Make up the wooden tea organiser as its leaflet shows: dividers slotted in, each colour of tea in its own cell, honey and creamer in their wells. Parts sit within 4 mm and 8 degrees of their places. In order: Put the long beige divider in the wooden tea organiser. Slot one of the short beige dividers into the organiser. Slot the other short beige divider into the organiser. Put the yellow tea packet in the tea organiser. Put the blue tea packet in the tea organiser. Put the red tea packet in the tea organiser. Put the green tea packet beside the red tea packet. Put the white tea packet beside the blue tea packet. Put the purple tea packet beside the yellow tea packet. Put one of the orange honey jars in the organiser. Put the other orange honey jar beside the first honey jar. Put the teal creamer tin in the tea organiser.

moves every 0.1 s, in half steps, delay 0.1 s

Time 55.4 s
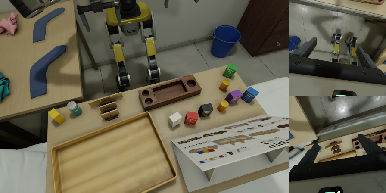C559 R457601391500600500598500521110e393578399 L532594412500600500402500479110e585571449

hold
B505500500
B516500500
B531500500
B545500500
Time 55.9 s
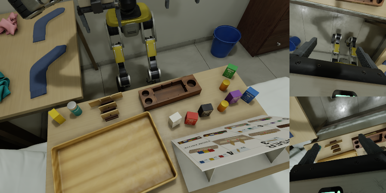C559 R458601385500600500598500521110e394578392 L533593406500600500402500479110e586571443

B554500500
B557500500
B554500500
B547500500
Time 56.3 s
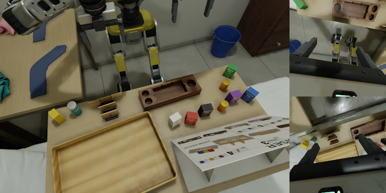C559 R463601362500600500598500521110e399578370 L538594382500600500402500479110e591571420

B534500500
B518500500
hold
hold
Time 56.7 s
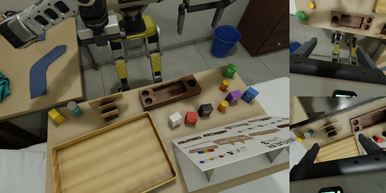C559 R465601352500600500598500521110e401578360 L540594373500600500402500479110e593571410

hold
hold
hold
hold
R500500500502506501500 L515500500500494500500e508494515
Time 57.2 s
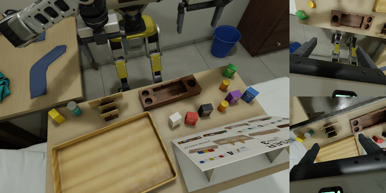C559 R465601353500600500598500521110e401578360 L540594374500600500402500479110e593571411

R498500499504514501500e494488505 L534502500500486500500e517488533
R494500500506522502500e486478510 L563504501500480500500e529486555
R489502501508530500488e481476513 L584508499500478500500e533486569
R487504500509534499500e477480514 L597514499500478500500e532490573
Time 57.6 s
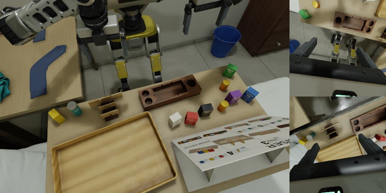C559 R464601353499600503600500509110e399575362 L550594374500600500405500468110e598568421

R484506497509536499473e476480516 L601520498500478500500e529498570
R482508497509536499500e476482518 L601526500500478500500e526514558
R482510497509536499483e474486517 L601532500498478499500e523528547
R482514497509536499500e474496515 L597542499499478497500
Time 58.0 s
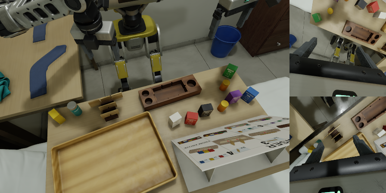C559 R461603352502599510598500482068e393571366 L571599373499600500412499453110e604571434

R482516497509536497484e476508511 L590554499501480498500
R482520497509534497500e474514511 L580566500501482498500
R482524497509534497483 L568574498500482500500
R482528497509536497500 L548578500500486500500
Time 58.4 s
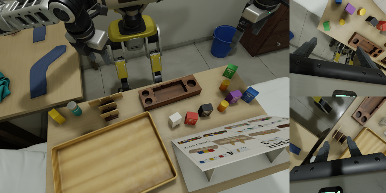C559 R457607352507599516590500457035e388573368 L590612373500600500419500441110e607579441

R483532495508536494490 L529574501500490500500
R483536495508536494500 L513556500499494497500
R483542495508536494500 L504538499499496497500
R485548495506534494500 L500518500
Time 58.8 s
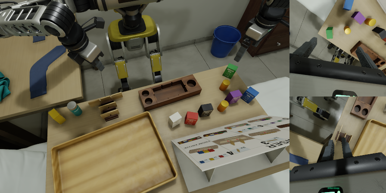C559 R454614351516597519575500434022e381579371 L595625373500600500424500436110e608583443

R485558495504534493500 L500506500
R485568495505536491500
R485580493505536491500
R489592495504532493500e468530528
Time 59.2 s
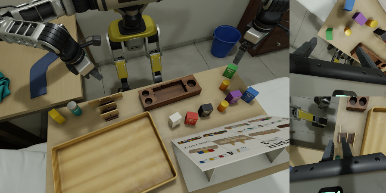C559 R450627350526595517555500417022e373586377 L595627373500600500424500435110e608583443

R491600495504530493500
R495594496504524495500
R496582499501516496500
R498558499501510498500
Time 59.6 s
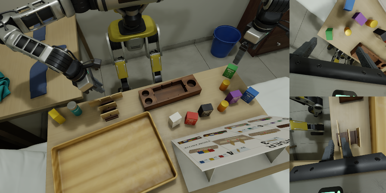C559 R449648349533593514538501407022e370592380 L595627373500600500424500435110e608583443

R500538500501506498500
R501518498
R500506500
hold
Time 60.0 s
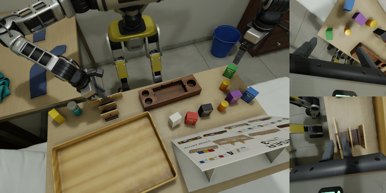C559 R449655348535593513534500406022e370594381 L595627373500600500424500435110e608583443

hold
hold
R500516500500502500500
R500532500
R500544500
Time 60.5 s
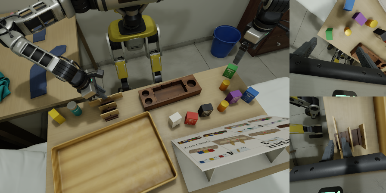C559 R449658349535593513533500406022e370595381 L595627373500600500424500435110e608583443

R500546500
R498532499
R500514500
R500504500
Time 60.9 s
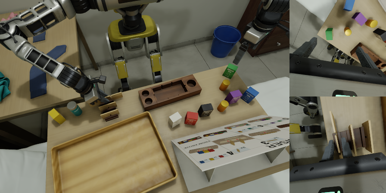C559 R448665348535593513534500406022e370597380 L595627373500600500424500435110e608583443

hold
hold
R500500500498500499478
hold
R500500500500500500500
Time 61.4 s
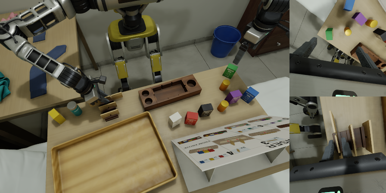C559 R448665348535593512534500406003e370598380 L595627373500600500424500435110e608583443

hold
hold
hold
R500480500
R506458500e498478499
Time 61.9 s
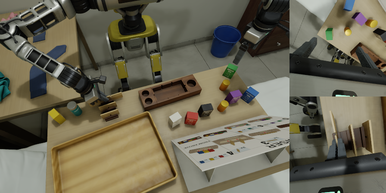C559 R448665349535593513534500406003e370597380 L595627373500600500424500435110e608583443

R530442503e510478487
R559440506e529480467
R583450509
R599462512500502500500
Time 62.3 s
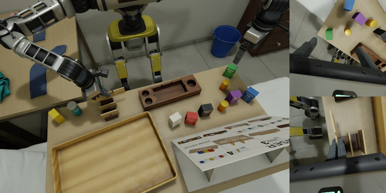C559 R457653349535593512534500406003e376593374 L595627373500600500424500435110e608583443

R607474513
R610480511
R612488512e587488450
R612492512
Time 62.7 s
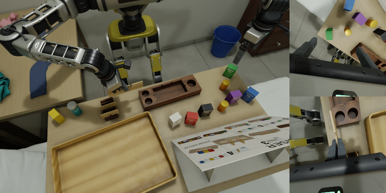C559 R480648352535593512533500406003e394591362 L595627373501600500424500435110e608583443

R609494513500502500500
R609498513
R610502511
R608508511
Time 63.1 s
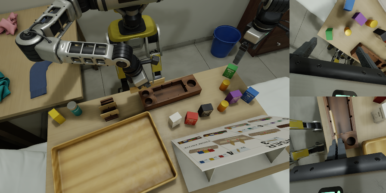C559 R504647355535593512532500405003e416590355 L595627373501600500424500435110e608583443

R597514511499502497500
R579522510
R545528504
R515530500
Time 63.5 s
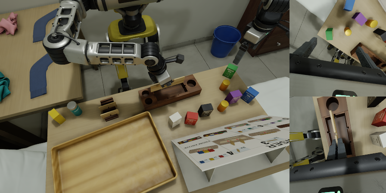C559 R523650357535593512531500405003e432593355 L595627373500600500424500435110e608583443

R501520498
hold
hold
hold
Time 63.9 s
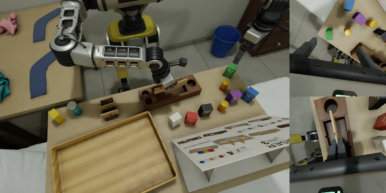C559 R523654357536593511531500405003e432594355 L595627373500600500424500435110e608583443

R497504501
R497508501
R497510501
R500510500
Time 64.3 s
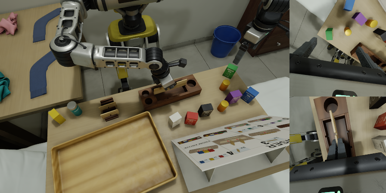C559 R523655357536593511531500405003e432595355 L595627373500600500424500435110e608583443

R500510500
R500512500e500496500
Re500498500
hold
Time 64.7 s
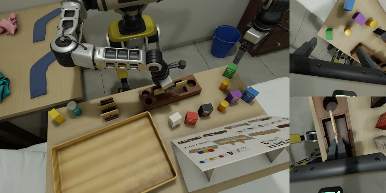C559 R523657357536593511531499405003e432595355 L595627373500600500424500435110e608583443

hold
hold
R500512500
R500526500
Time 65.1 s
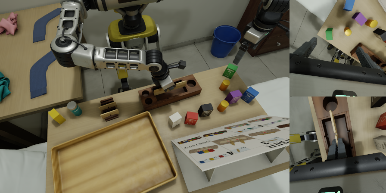C559 R523658357536593511531500405003e432596355 L595627373500600500424500435110e608583443

R500530500
R500526500
R500518500
R500512500
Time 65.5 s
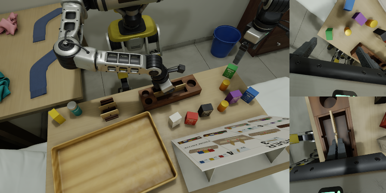C559 R523664357536593511531500405003e433599355 L595627373500600500424500435110e608583443

hold
hold
R500502500500500500515
R500502500500500500510
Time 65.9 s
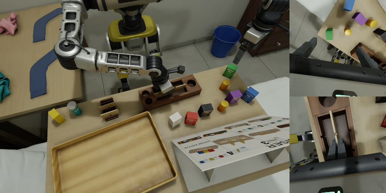C559 R523664357536593511531500405007e433599355 L595627373500600500424500435110e608583443

hold
hold
R500496500
R500478500
